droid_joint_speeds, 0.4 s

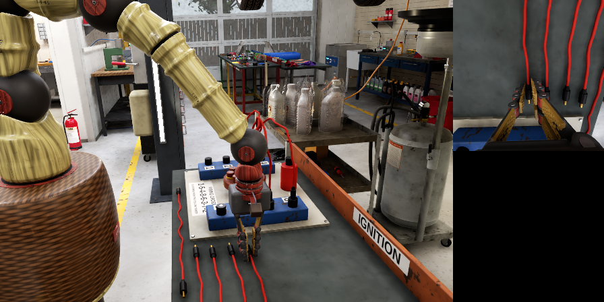R joints 11 5 83 54 4 38 -111, 553 -90 20, -1 5 -100, -99 -11 0, 14. Torso joints 333. Base. Camera 479 -814 548, 3 94 -34, 100 -5 -4

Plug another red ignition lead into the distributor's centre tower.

[-0.02, -0.18, -0.01, 0.12, -0.06, 0.03, 0.04, 1.00, 0.000, 0.000, 0.000, 0.000]
